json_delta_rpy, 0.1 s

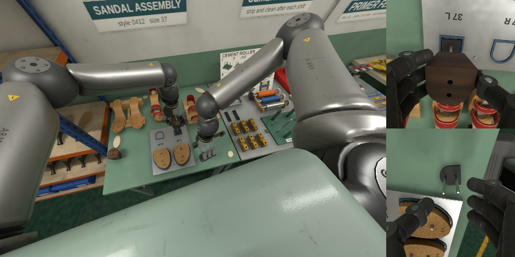R 334 -151 102, -1 1 -100, -99 -16 1, 40, tips 0 -30 145, 23 28 146, 0 28 146, -23 28 147. L 529 -66 128, 4 -1 -100, 9 100 -1, 45, tips 0 32 145, 23 -29 146, 0 -31 147, -23 -29 146. Base. Head -19 58. Camera 121 -24 708, 50 -17 -85, -33 -94 0

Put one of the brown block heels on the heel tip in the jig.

{"right": {"position": {"x": -0.2, "y": -1.5, "z": -6.7}}, "left": {"position": {"x": -0.6, "y": -0.3, "z": -9.2}, "grip": 0.24}}
